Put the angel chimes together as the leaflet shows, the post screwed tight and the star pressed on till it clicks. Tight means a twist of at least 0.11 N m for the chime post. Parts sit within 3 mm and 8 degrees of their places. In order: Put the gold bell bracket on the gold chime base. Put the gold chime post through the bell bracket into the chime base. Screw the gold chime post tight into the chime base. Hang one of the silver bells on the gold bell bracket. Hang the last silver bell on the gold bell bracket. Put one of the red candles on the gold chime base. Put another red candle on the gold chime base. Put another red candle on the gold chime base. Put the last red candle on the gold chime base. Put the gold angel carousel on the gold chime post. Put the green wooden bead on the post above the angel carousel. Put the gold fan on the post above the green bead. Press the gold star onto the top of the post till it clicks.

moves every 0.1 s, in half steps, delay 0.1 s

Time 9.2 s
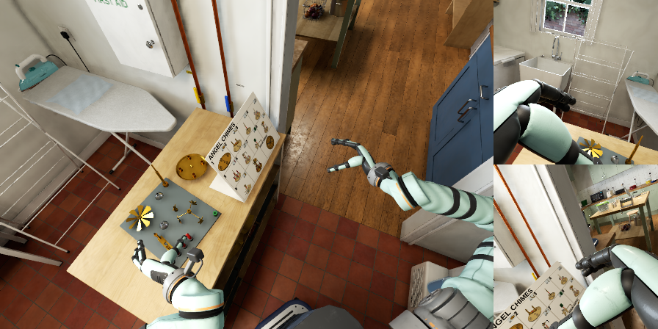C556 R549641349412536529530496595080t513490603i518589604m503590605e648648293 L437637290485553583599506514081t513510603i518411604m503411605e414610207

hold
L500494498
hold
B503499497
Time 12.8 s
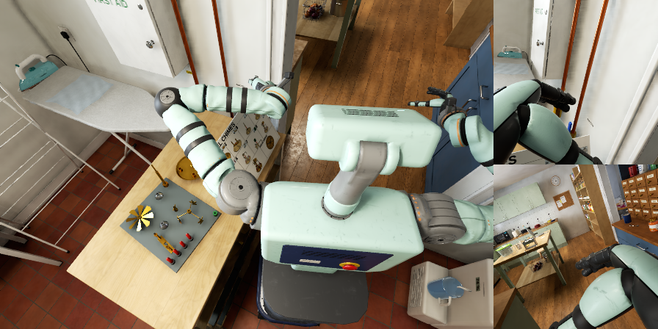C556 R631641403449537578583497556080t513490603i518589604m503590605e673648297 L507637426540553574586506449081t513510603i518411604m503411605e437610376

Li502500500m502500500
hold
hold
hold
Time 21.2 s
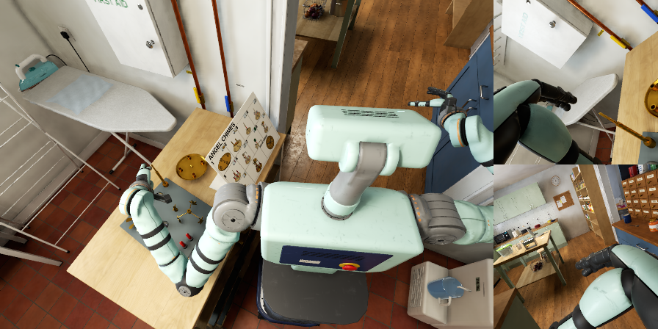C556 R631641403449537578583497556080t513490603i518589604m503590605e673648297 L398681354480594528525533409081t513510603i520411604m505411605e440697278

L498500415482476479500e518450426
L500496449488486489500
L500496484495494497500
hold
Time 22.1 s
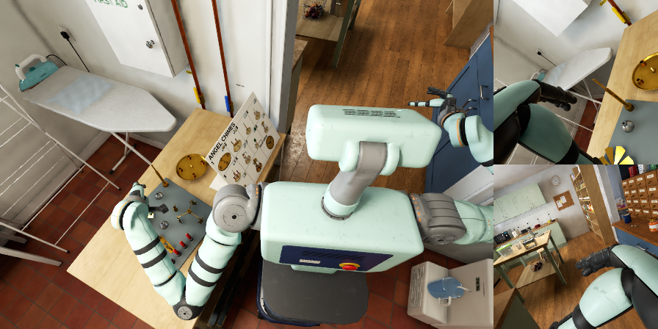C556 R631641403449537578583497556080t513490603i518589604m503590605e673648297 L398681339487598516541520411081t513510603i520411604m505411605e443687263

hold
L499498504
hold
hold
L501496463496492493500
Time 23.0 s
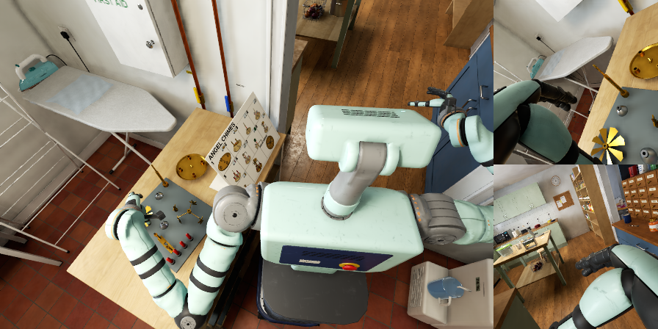C556 R631641402449537578583497556080t513490603i518589604m503590605e673648297 L398681328493599511550513414081t513510603i520411604m505411605e447682256

L498498500498498500500
hold
hold
L495506511498492500500t500498501i500505501m500503500
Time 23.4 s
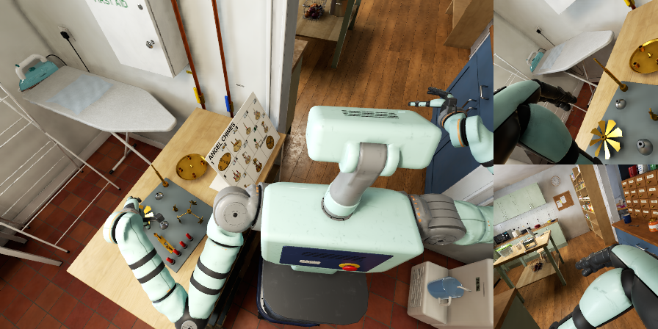C556 R631641402449537578583497556080t513490603i518589604m503590605e673648297 L398681326494599509552511415081t513510603i520411604m505411605e448681255

L489514518498484500500t500492501i500511501m500508500
L484524525496476499500t500488501i500514501m500512500
L478532530494470499500t500488501i500512500m500512500
L478534530492466498500i500511500m500512500e477514527
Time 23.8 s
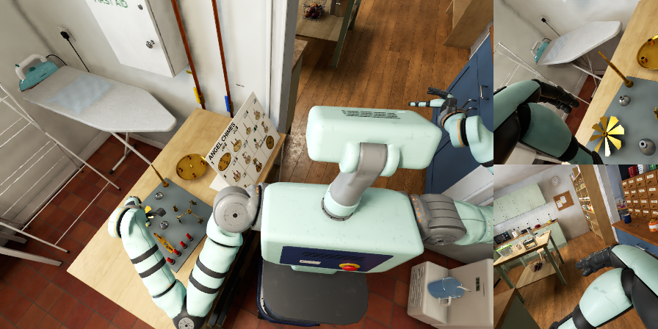C556 R631641402449537578583497556080t513490603i518589604m503590605e673648297 L396684329494600507561509422073t513505604i520421606m505418605e446682257

L480536524490464500500t500494499i500511500m500512500e479514528
L481538518490464500500t500497498i500511500m500512500
L485540513489466501500t500493499i500512500m500512500
L486540507489466503500t500490500i500506500m500511500
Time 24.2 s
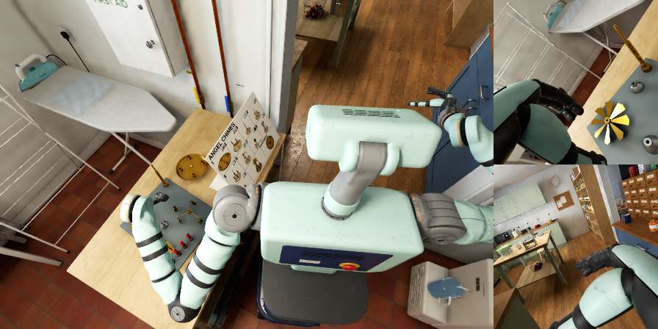C556 R630641403449537578583497556080t513490603i518589604m503590605e673648297 L391693333495600498580503440049t513495605i520435606m505432605e441685262

L489540503491464504500t500489500i500505500m500505500
L492542500490466506500t500489500m500504500
L493544496490466508500t500499500i500503500
L499544489490466508500t500495499i500505499m500505499
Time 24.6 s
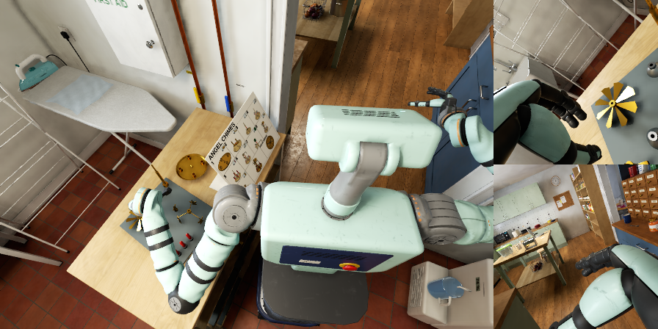C556 R631641402449537578583497556080t513490603i518589604m503590605e673648297 L389703334494599489593502463029t513484605i520442606m505441605e440689267

L502544484490466508500t500497500i500501500m500501500
L510546478491466510500t500495499i500501499m500502499
L518546469495466513500t501490498i500503499m500503499
L531544456499468514500t500499500i500499500m500499500
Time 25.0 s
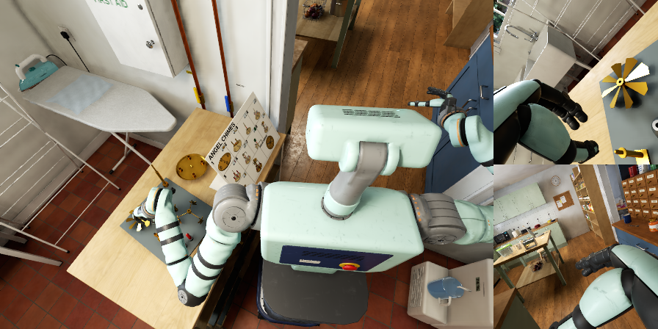C556 R631641403449537578583497556080t513490603i518589604m503590605e673648297 L389713330491598480599506488022t513480604i520445605m505444605e445696271

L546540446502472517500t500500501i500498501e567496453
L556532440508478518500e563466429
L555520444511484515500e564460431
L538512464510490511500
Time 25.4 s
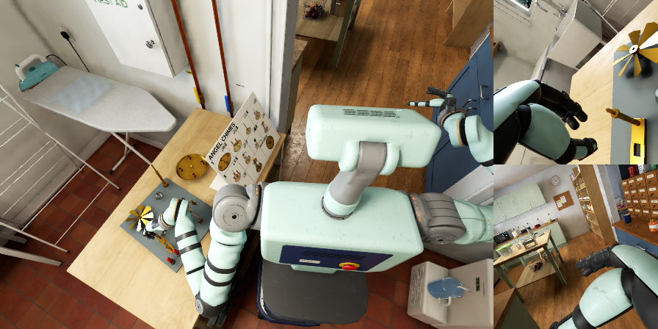C556 R631641403449537578583497556080t513490603i518589604m503590605e673648297 L398722318483596480598519510021t513478604i520444605m505444605e459695262

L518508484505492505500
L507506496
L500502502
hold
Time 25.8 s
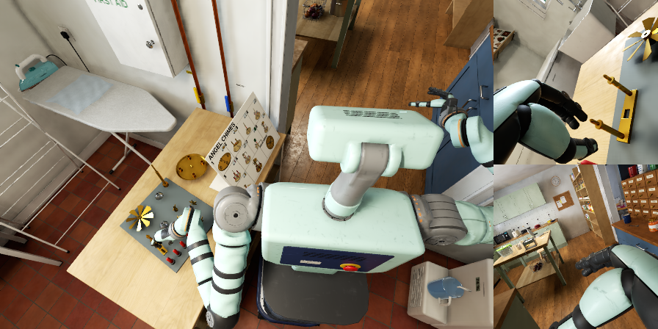C556 R631641402449537578583497556080t513490603i518589604m503590605e673648297 L404724313479596483596524517021t513478605i520444606m505444605e467692257

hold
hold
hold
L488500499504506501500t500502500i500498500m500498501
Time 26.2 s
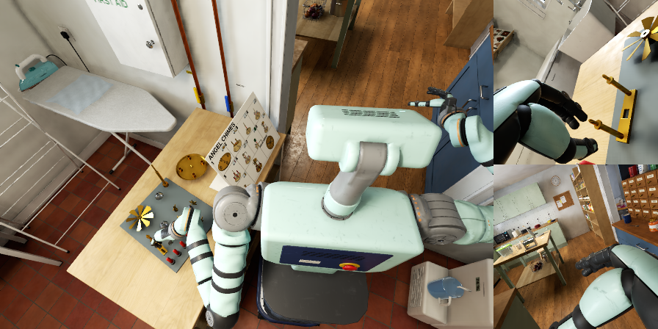C556 R631641402449537578583497556080t513490603i518589604m503590605e673648297 L404725313479596483596524517021t513478605i520444606m505444605e467692257

L476502496505510503500
L467502492505512503500m500499500
L465506491506514501500
L477520494506510501500e482466479
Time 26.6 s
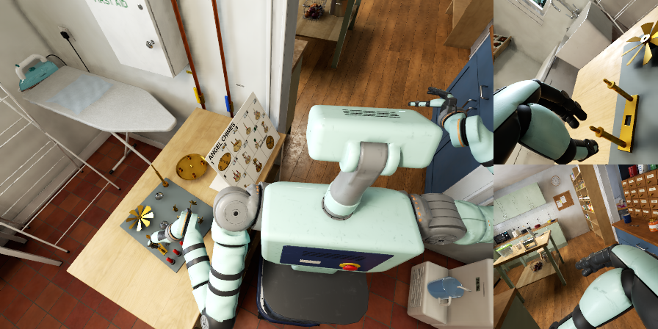C556 R631641403449537578583497556080t513490603i518589604m503590605e673648297 L399725312476596487596525511025t513479605i520442606m505442606e464686253

L490532498
L498536501500502500500
L500536502
L500530502
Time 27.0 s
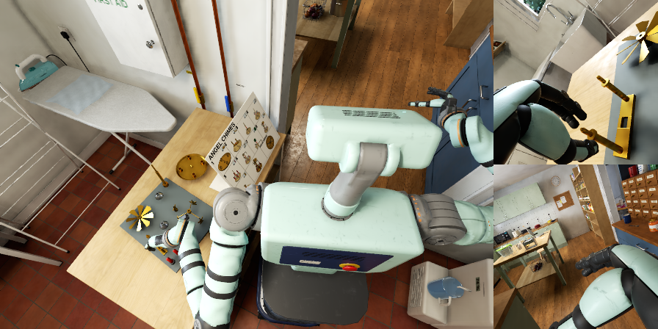C556 R631641402449537578583497556080t513490603i518589604m503590605e673648297 L396732311475596491596525507025t513480605i520442606m505442605e461683251

L500522502
L500512502
hold
hold
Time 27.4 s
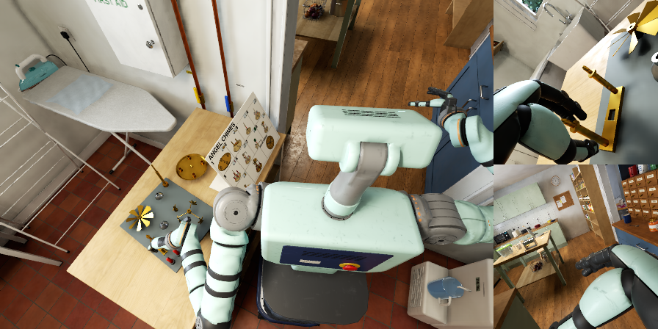C556 R631641402449537578583497556080t513490603i518589604m503590605e673648297 L396737311475596490596525507025t513480605i520442606m505442605e462685252

hold
Lt500494500i500506500m500505500
hold
Lt500494500i500506500m500505500
Lt500495500i500507500m500505500
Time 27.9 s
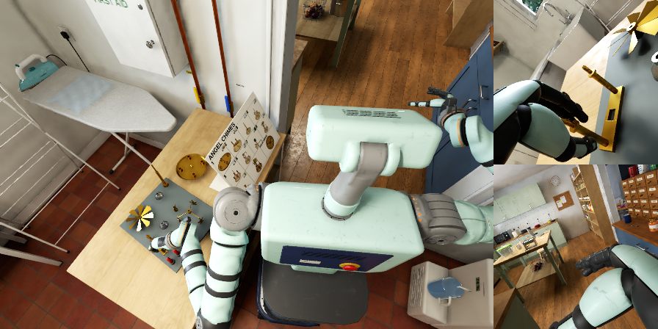C556 R631641402449537578583497556080t513490603i518589604m503590605e673648297 L396737311475596491596525507016t513475605i520447606m505446605e462685252

Lt500495500i500506500m500505500
Lt500495500i500507500m500505500
Lt500495500i500507499m500505500
Lt500495500i500506499m500505500
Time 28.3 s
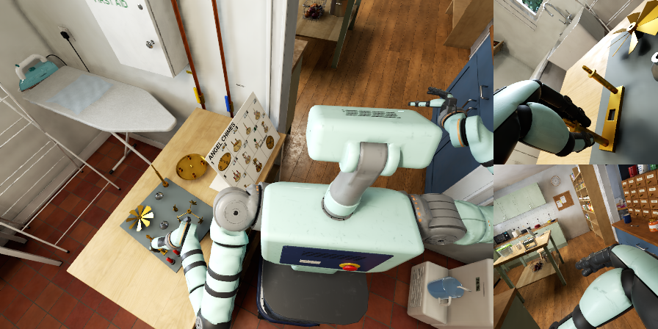C556 R631641402449537578583497556080t513490603i518589604m503590605e673648297 L396737311475596491596525507005t513470605i520453606m505451605e462685252

Lt500497499i499503499m500501499
Lt500492497i499504498m500503498
Lt501487495i498506498m499505497
Lt501485494i498507497m499506497
Lm499507497
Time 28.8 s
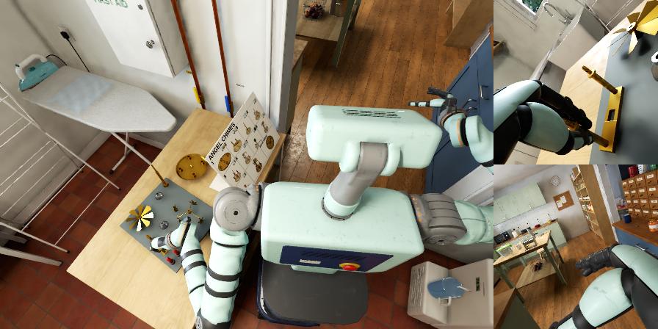C556 R631641402449537578583497556080t513490603i518589604m503590605e673648297 L396737311476596490597525507001t513468605i520456605m505453605e462685252

hold
L500486502500502502500i499505498m500508496
L499466506500504502500e490484491
L498448524494510501500
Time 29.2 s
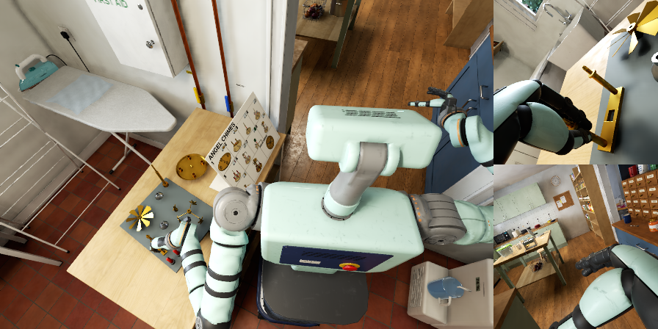C556 R631641402449537578583497556080t513490603i518589604m503590605e673648297 L396736312475596491596526507000t513467604i520458605m504453605e462684252

L496436557488518499500
L492438582484526498500e437520540
L492450599482530498500e424524556
L493464601486532497500e425520560
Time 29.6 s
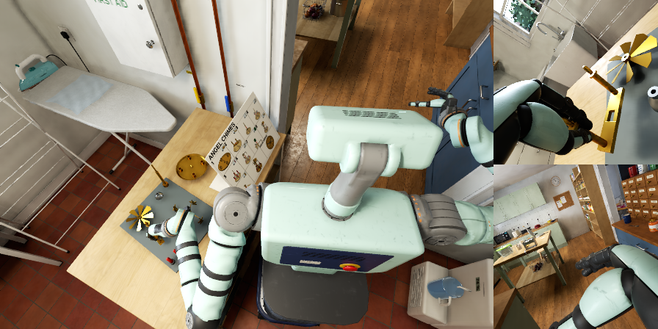C556 R631641402449537578583497556080t513490603i518589604m503590605e673648297 L395724322474596486597525492000t513466604i520458605m505453605e453685255

L493474597491534494500e431508555
L496484592498536493500e437496546
L500488584501538494500e443484538
L503494579504538493500e449480531
